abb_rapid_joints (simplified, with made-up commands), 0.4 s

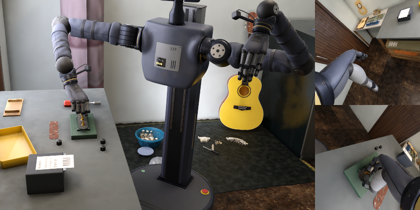R joints 107 72 -124 118 107 -39 -35, 434 -238 37, -1 -1 -100, 38 92 -1, 6, tips 18 32 107, 18 62 108, 6 44 74, -10 40 66, -21 39 59. L joints 24 91 25 118 96 -100 29, 374 410 346, 0 0 -100, -100 0 0, 96, tips 15 12 123, 21 -106 124, 4 -106 125, -13 -107 122, -28 -104 102. Torso joints 590. Camera 1607 669 740, -83 -39 -40, -45 89 6
T_ROB_R: MoveAbsJ [106.7,71.6,-124.4,117.7,107.2,-38.8,-34.9], v10, fine, tool0;
T_ROB_R: g_MoveTo 6.2;
T_ROB_R: Set_thumb [17.6,31.7,106.6];
T_ROB_R: Set_index [18.4,61.9,107.9];
T_ROB_R: Set_middle [5.8,43.8,73.9];
T_ROB_R: Set_ring [-9.6,40.3,66.2];
T_ROB_R: Set_little [-21.3,39.1,59.5];
T_ROB_L: MoveAbsJ [23.8,91.0,24.7,117.9,96.4,-99.6,28.8], v10, fine, tool0;
T_ROB_L: g_MoveTo 96.0;
T_ROB_L: Set_thumb [15.0,12.0,123.1];
T_ROB_L: Set_index [21.1,-105.7,124.2];
T_ROB_L: Set_middle [4.0,-106.2,125.3];
T_ROB_L: Set_ring [-12.6,-106.9,121.5];
T_ROB_L: Set_little [-28.2,-104.4,102.2];
Set_torso [590.2];

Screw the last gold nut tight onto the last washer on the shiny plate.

T_ROB_R: MoveAbsJ [99.7,60.9,-116.3,102.6,130.0,-63.3,-85.2], v200, fine, tool0;
T_ROB_R: Set_thumb [17.5,31.6,106.7];
T_ROB_R: Set_index [18.4,61.2,107.9];
T_ROB_R: Set_middle [6.2,43.9,73.7];
T_ROB_R: Set_ring [-9.6,40.3,66.3];
T_ROB_R: Set_little [-21.2,39.3,59.6];
T_ROB_L: MoveAbsJ [23.7,91.7,24.7,117.6,96.8,-99.3,28.7], v10, fine, tool0;
Set_torso [588.0];
